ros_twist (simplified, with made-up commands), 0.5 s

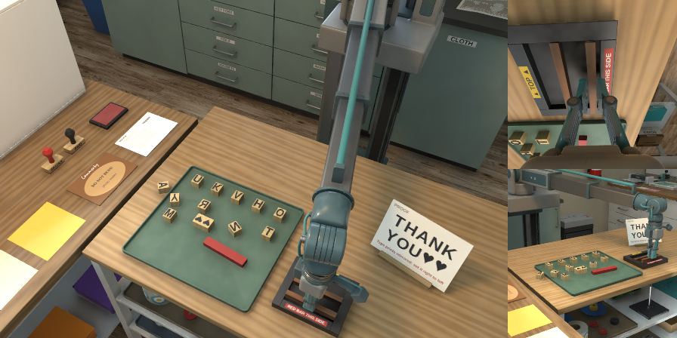R 997 214 46, 0 -2 -100, 100 0 0, 11. Camera 1484 329 997, -60 -32 -73, -47 88 0

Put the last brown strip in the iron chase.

twist: {linear: {x: 0.000, y: -0.001, z: -0.016}, angular: {x: 0.04, y: -0.01, z: 0.00}}
gripper: {position: 0.006}
